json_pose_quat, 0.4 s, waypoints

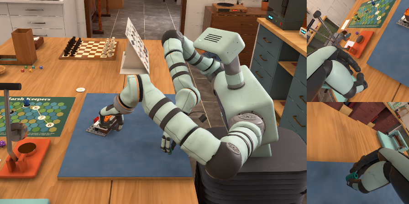R 387 181 96, 1 0 -100, 70 71 0, 9, tips 13 28 104, 20 49 105, 6 49 105. L 587 271 240, 0 0 -100, -94 35 0, 0, tips 15 -31 90, 16 -48 92, 5 -36 62. Base. Camera 485 1020 775, -3 -87 -50, -100 2 3
{"right": {"position": [0.387, 0.181, 0.096], "rotation": [0.002, 0.381, 0.925, 0.001], "gripper": 0.009, "thumb": [0.013, 0.028, 0.104], "index": [0.020, 0.049, 0.105], "middle": [0.006, 0.049, 0.105]}, "left": {"position": [0.587, 0.271, 0.240], "rotation": [0.000, 0.569, -0.822, 0.001], "gripper": 0.000, "thumb": [0.015, -0.031, 0.090], "index": [0.016, -0.048, 0.092], "middle": [0.005, -0.036, 0.062]}, "base": [0.000, 0.000, 0.000]}

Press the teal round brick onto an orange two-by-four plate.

{"right": {"position": [0.436, 0.140, 0.156], "rotation": [-0.001, 0.378, 0.926, 0.000], "gripper": 0.000, "thumb": [0.014, 0.041, 0.100], "index": [0.018, 0.042, 0.103], "middle": [0.005, 0.042, 0.102]}, "left": {"position": [0.587, 0.271, 0.239], "rotation": [0.003, 0.569, -0.822, 0.001], "middle": [0.005, -0.037, 0.063]}}
